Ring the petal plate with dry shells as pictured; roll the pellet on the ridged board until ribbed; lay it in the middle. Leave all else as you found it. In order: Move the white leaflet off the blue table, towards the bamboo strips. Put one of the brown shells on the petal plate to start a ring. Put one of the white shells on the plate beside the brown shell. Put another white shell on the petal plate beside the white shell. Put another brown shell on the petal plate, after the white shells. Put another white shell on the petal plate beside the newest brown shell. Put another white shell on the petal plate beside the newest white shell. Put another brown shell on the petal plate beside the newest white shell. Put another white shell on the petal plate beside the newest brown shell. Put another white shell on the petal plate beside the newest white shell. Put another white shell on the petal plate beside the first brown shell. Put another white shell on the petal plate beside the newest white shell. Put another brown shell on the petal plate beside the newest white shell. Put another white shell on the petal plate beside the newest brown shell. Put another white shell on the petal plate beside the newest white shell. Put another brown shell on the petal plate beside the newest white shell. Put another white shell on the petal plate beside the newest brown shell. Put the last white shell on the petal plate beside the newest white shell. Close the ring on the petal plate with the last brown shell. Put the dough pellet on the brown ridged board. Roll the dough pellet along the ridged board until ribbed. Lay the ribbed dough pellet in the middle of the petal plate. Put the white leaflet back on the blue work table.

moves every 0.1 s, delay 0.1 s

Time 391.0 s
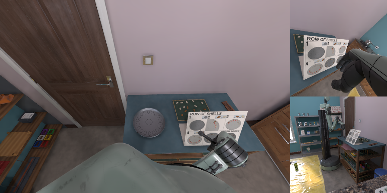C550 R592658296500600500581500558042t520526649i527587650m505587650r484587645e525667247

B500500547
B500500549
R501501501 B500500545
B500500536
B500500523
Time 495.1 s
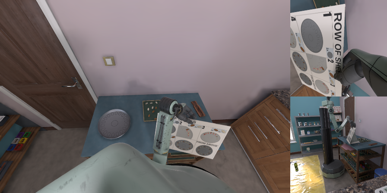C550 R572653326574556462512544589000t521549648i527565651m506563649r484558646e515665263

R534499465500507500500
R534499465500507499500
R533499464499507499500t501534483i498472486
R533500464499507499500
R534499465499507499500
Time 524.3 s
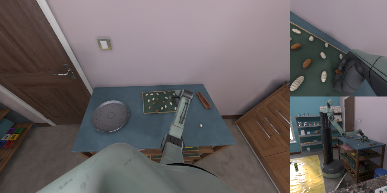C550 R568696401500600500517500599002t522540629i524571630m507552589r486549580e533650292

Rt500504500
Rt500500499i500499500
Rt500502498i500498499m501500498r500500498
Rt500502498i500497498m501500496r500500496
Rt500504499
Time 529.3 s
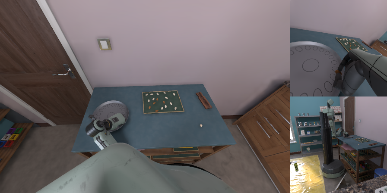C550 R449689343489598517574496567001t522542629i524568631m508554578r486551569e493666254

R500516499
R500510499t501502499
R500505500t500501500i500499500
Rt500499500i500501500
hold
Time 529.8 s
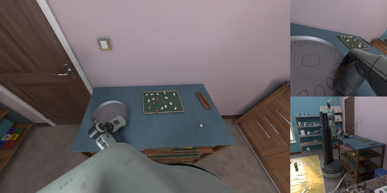C550 R449696343489598517574496567001t522541629i524569631m508554578r486551569e495666253

Rt500499500i500501500
Rt500499500i500501500
Rt500497500i499503500
Rt500497500
Rt500498500i499504500m500499505r500499505
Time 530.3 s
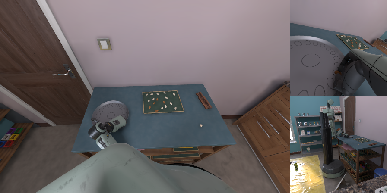C550 R449696343489598517574496567005t522539629i524572631m508554578r486551569e495667253

Rt500500499m500500507r500498507
Rt500501500m500500507r500498508
Rm500500506r500499506
Rm500500503
Rm500500502r500500502
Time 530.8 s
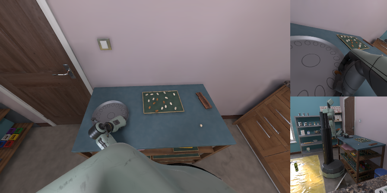C550 R449696343489598517574496567006t522538629i524575631m508553587r486548578e495667253

Rm500500502r500500501
R500499500r500500501
R500495500
R500489500m499499501
R500482500
R501477501
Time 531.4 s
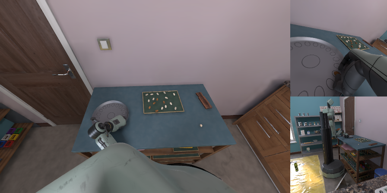C550 R449691343489598517574496567006t522538629i524575631m508552589r486548580e494666254

R508477504
R518479508499502499500t500498500i500501500
R530484513498504499500t500497500i500503500
R538488518498504499500
R543494520498505499500
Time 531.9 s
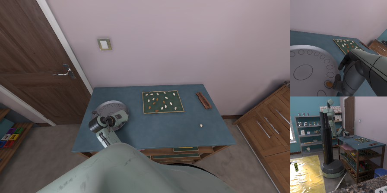C550 R459681348491598516576497565009t522536629i524577631m507552590r486548580e494666258

R545498521498505498500
R545500521498505498500i500500499
R545500521498505498500
R546500521498505498500
R545500521499505498500
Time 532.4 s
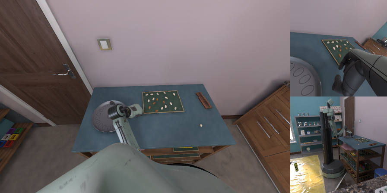C550 R484680359494599511582498558010t522535629i524578630m507552590r486548580e498665264

R545500521499506498500
R546500521498506498500
R545500521498505499500
R545500521498505499500
R546499521498505498500
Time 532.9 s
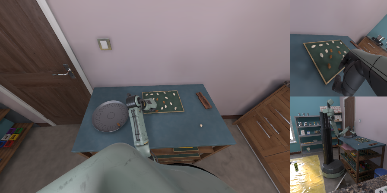C550 R509680371496600508587500549010t522535629i524578630m507552590r486548580e503662274

R545500521499505498500
R545500521499505498500
R545500521498505499500
R545500522498505499500
R545500522498506499500
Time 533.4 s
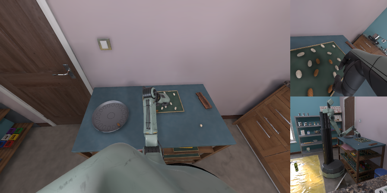C550 R535680382498600503591500541010t522535629i524578630m507552590r486548580e510656287

R542499520499505499500
R538499518499504499500
R528500514499503499500
R518500509500502499500
R509500504
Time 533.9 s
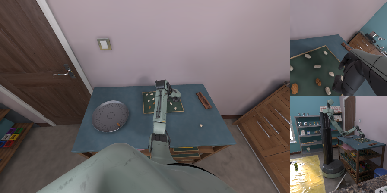C550 R554680392499600499594501534010t522535629i524578630m507552590r486548580e517650297

R502499501500501499500
R499500500
hold
R499503500
R500515500500499500500
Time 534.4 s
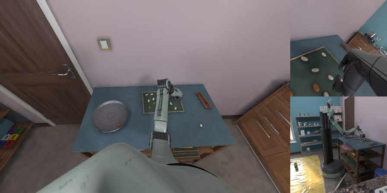C550 R556680392500600500595500532010t522535629i524578630m507552590r486548580e518649297

R500529500500498500500
R500532500
R500528500501499500500
R500520500
R500511499
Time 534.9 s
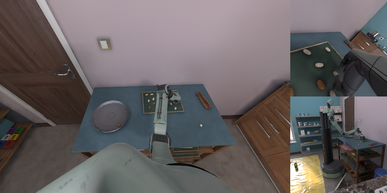C550 R556695392500600500594500535010t522535629i524578630m507552590r486548580e517652294

hold
R499503499t500499500
hold
Rt500501500i500499501
Rt500505500i500496501
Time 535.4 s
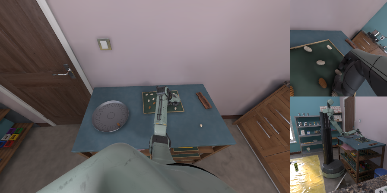C550 R556696392500600500594500535010t522535629i524577630m507552590r486548580e517652294

hold
Ri500496501
Ri500496501
Ri500496501
Rt500501500i501495500
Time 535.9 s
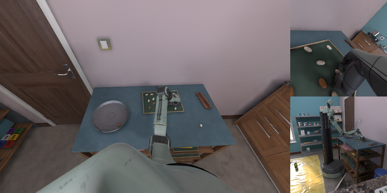C550 R556696393500600500594500535002t522540629i524572630m507552589r486548580e517652294

Rt500503500
Rt500504500i500500501
Rt500501499i500499500
Rt500502498i500497499m501500497r500500497
R500502500m501500496r500500496
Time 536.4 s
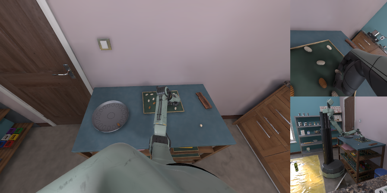C550 R556696393500600500594500535000t522542629i525570630m507552589r486548579e517652294

R500501500t501503499i501496499
R500497500m500500496r500500497
R500491500m500500496r500500497
R500482500t500504499m500500496r500500497
R500477500i500496498m500500496r500501497
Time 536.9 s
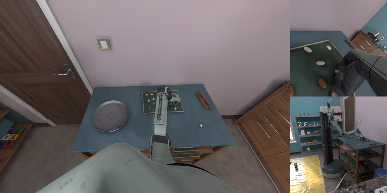C550 R556693392500600500594500535000t522542628i525569631m508552583r486549574e517652294

R500477500
R500480500m500501497r500501497
R500489500t501503499r500501498
Rt501502499i500498499m500501500r500501499
R500500500m500500502r500500501
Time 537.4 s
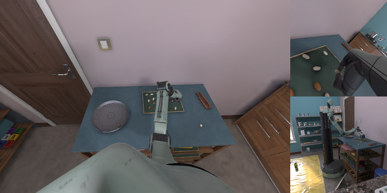C550 R556684392500600500594500535000t522542629i524569631m508553578r486550570e518650296

Rm500500503r500500502
R498499499500499500500r500499502
R491499496500498500500
R482499492500496500500
R470498487499494501500
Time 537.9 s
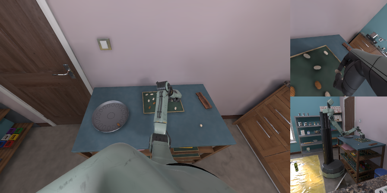C550 R553684391500600500593500537000t522542629i524569631m508553581r486549572e516652293

R460498484499492501500
R455500482499490501500
R453500481499490501500
R452500481499490502500i501497498
R452501481499490502500t501503499i501496498r500501500
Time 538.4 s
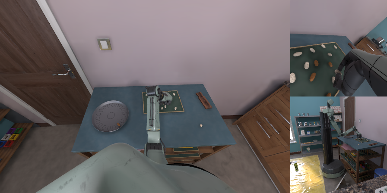C550 R530683382499600499585502552000t522542629i524569631m508553581r486549572e508659282

R452501480499490502500m500500499r500501499
R453500481498490502500m500500498r500501498
R453500481498490502500m500500497
R452500481499490502500
R452501481498490502500r500500499
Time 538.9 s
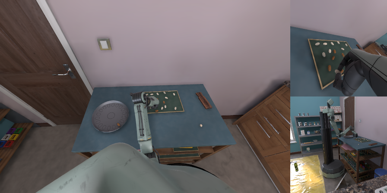C550 R504683371497600497574504567000t523542629i525569631m508553579r486550570e501662272

R452500481498490502500
R452500481498490502500
R452500481499490501500
R452501481499490501500
R452501481498490502500
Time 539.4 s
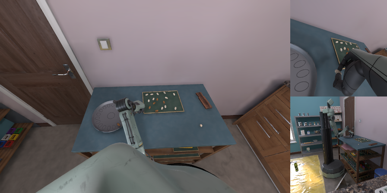C550 R477683360497600494560506580000t523542629i525569631m508553578r486550570e496664266

R455504482498490502500
R460508484498491501500
R470512488499493501500
R480514492499496502500
R490518496
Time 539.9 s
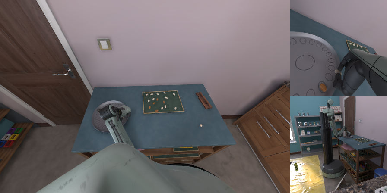C550 R456687351496600492546509588000t523542629i525569631m508553578r486550570e492664263

R497519499500499501500
R500516500
R501511500t500503499i500497499
Rt500501500i500499500
R500501500t500499500i500501500
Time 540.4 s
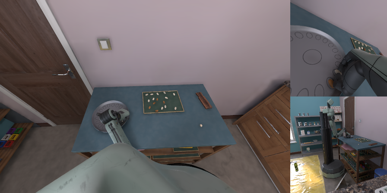C550 R455695351496599491545510589000t523542629i524569631m508553578r486550570e494665261

hold
Rt500499500
Rt500499500i500501500
Rt500496500i499503500
Rt500497500m500500501r500500501
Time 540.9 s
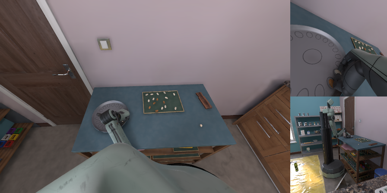C550 R454695351495599491545510589002t523540629i524570631m508553578r486550570e494665261

Rt500499500i500504500m500499505r500499505
Ri500502500m500500507r500499506
Rm500500507r500499507
Rm500500506r500499505
Rr500499504
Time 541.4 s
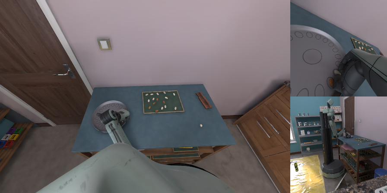C550 R454695351495600491545510589006t522538629i524574631m508553586r486549577e494665261

Rm499500503
hold
R500499500
R500495500
R500490500
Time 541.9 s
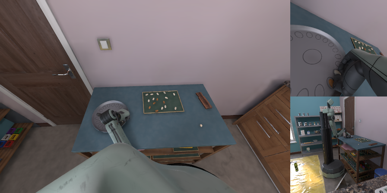C550 R454694351495600491545510589006t522538629i524574631m507552589r486548579e494665261

R500483500
R502477500
R509477504500502500500
R517479510500504500500t500498500i500502500
R528484517501506501500t500497500i500503500
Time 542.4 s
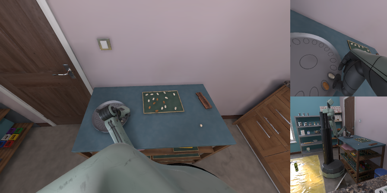C550 R458683353495600492548510587006t522538629i524575631m507552589r486548579e492664265

R537489521502508501500
R542494523502509501500i499502500
R544497524502510501500
R544500525502510500500
R544500525503510500500
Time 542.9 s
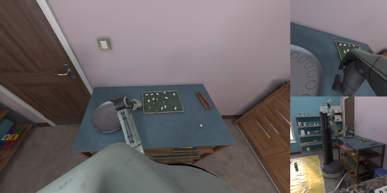C550 R483680367491600497563508577010t522536629i523578631m507552589r486548579e497662271

R544500525503510500500
R544500525503510500500
R544500525503510500500
R544500525503510500500
R544500526503510500500
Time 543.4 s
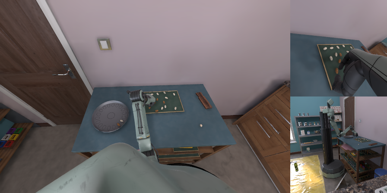C550 R505680380489599502575506565010t522536629i523578631m507552589r486548579e503660280

R544501525503510500500
R544500525504510499500
R543500525504510499500
R544500525503510500500
R544500525503510500500
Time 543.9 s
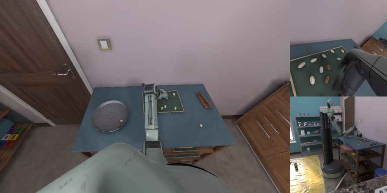C550 R530680395490599509586504550010t522536629i523578631m507552589r486548579e510654291

R543500526503510499500
R543500526504511499500
R544499525504511499500
R543499525503510499500
R540500524503509499500
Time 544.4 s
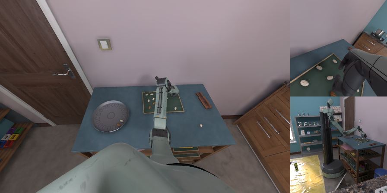C550 R555680409492599515595502532010t522536629i523578631m507552589r486548579e519644304

R536500521503508499500
R527500516502506499500
R518499511502505498500
R508500505
hold
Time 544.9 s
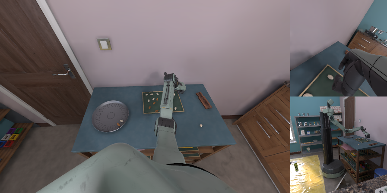C550 R568680417496598519597500522010t522536629i523578631m507552589r486548579e524636312

hold
hold
R499515504
R498529507
R498533507
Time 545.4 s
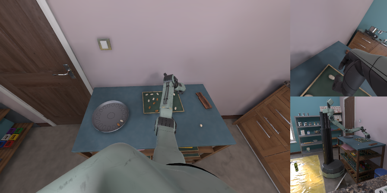C550 R567688419496598519597500522010t522536629i523578631m507552589r486548579e524635312

R498528506
R498519503
R499510501
R500504500
hold
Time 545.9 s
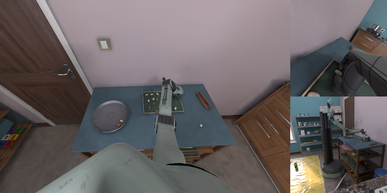C550 R567696420496598519597499522010t522536629i523578631m507552589r486548579e524634314

hold
Rt500502500i501498500
Rt500505500i501495500
hold
R500501500i500495500
Ri500495500
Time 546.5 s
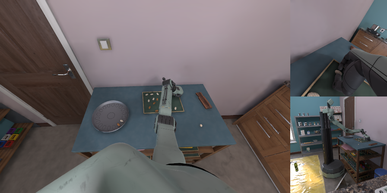C550 R567696420496598519597499522003t523540629i524573631m507552589r486548579e524634314

Ri500495500
R500501500500500501500t500501500
Rt500503500i500499500
Rt500500499i501498499
Rt500502498i501496498m501500497r500500497
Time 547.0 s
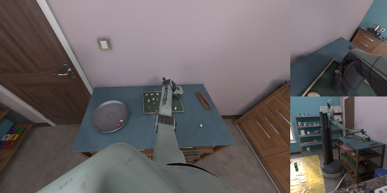C550 R567696420496598519597500522001t523541629i524570631m507552589r486548579e524634314

R500500500m501500496r500500496
R500495500t500503499i500496498
R500489500i500497499m500500496r500500497
R500483500t500502500i500498499m500500496r500500497
R500479499r500501497
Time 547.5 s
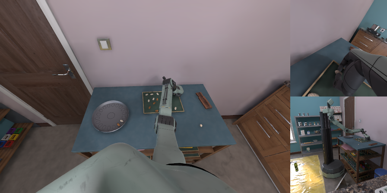C550 R567692420496598520597500522000t522541628i524568631m508553583r486548574e524634314

R500477500
R500480500
R500488500
hold
hold
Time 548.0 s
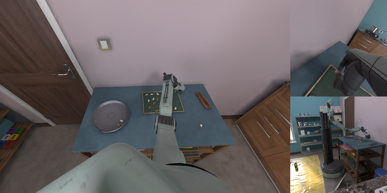C550 R567683420495598519597500522001t522541629i524568631m508552582r486549572e524634314

hold
R492500496499497500500
R481499490499494500500
R470499484498490500500
R461500479498487501500
R455500476497486501500
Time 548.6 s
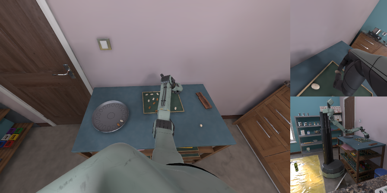C550 R554683413493598516593501536001t522541628i524568631m508552582r486549572e519643305

R454500475497485501500
R453500476497484501500t501503499i501497499
R453501475496484500500t501504499m500501499r500501499
R453501475496485500500i501496498m500501498r500501498
R452501476496485501500m500501497
